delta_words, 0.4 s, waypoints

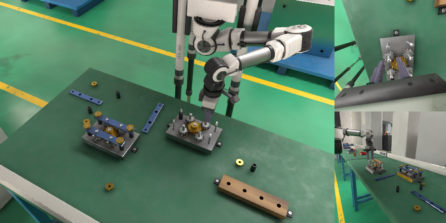R 157 774 707, 0 100 0, -36 -1 -93, 34. Base. Camera 887, -1 73 69, 100 1 0

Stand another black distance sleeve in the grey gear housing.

R right 43 up 8 near 48 cw 2 tipright 1
